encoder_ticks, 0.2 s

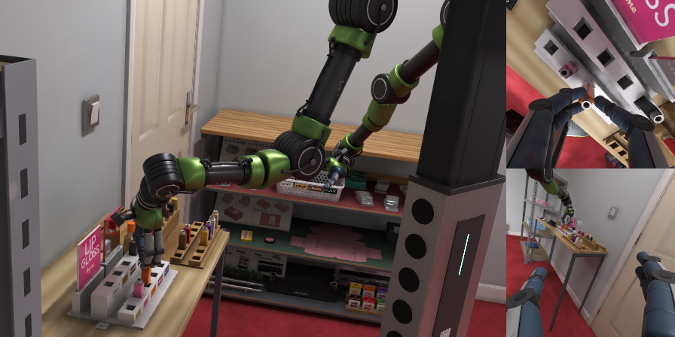R joints 11 40 1 40 -107 -84, 469 -90 113, -3 100 1, 90 2 43, 126, tips 0 -75 146, 12 74 147, -12 74 147. L joints 84 15 78 39 -91 94, 196 692 88, -2 0 -100, 100 -6 -2, 11, tips 0 14 144, 12 -15 146, -12 -15 146. Torso joints 800. Base. Camera -835 1248 705, 74 -60 -31, -61 -79 10
2177,2502,2064,2505,831,1089,126,0,-75,146,12,74,147,-12,74,147,3006,2216,2939,2490,1015,3113,11,0,14,144,12,-15,146,-12,-15,146,800,0,0,2048

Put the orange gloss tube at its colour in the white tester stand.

2177,2503,2064,2505,831,1088,126,0,-75,146,12,74,147,-12,74,147,3008,2214,2928,2493,1027,3102,0,0,1,139,12,-3,142,-12,-3,142,800,0,0,2048
